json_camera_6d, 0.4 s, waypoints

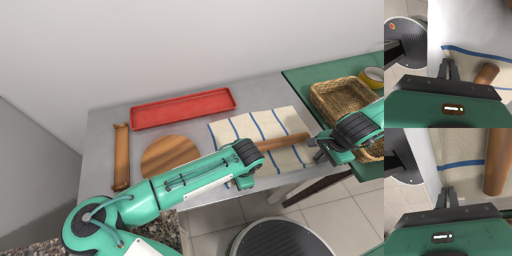R 467 117 679, 7 55 83, -22 -80 56, 8. L 159 186 659, 7 55 83, -21 -81 55, 7. Camera 1477, -7 -55 -84
{"right": {"position": [0.467, 0.117, 0.679], "rotation": [-0.973, 0.221, -0.064, -0.219, -0.802, 0.556], "gripper": 0.008}, "left": {"position": [0.159, 0.186, 0.659], "rotation": [-0.975, 0.215, -0.056, -0.209, -0.810, 0.548], "gripper": 0.007}}

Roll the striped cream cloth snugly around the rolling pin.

{"right": {"position": [0.468, 0.121, 0.679], "rotation": [-0.974, 0.220, -0.062, -0.217, -0.802, 0.557], "gripper": 0.005}, "left": {"position": [0.159, 0.190, 0.660], "rotation": [-0.975, 0.215, -0.056, -0.210, -0.809, 0.549], "gripper": 0.002}}
